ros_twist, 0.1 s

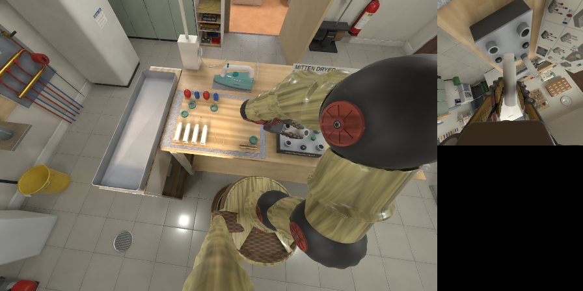R 369 -147 202, -2 -87 -49, 89 -24 39, 29. Base. Camera 32 196 796, 38 2 -92, 6 -100 0

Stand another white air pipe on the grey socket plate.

twist: {linear: {x: -0.003, y: -0.183, z: 0.021}, angular: {x: -0.47, y: 0.48, z: 0.16}}
gripper: {position: 0.000}
cmd_vel: {linear: {x: 0.000, y: 0.000}, angular: {z: 0.00}}
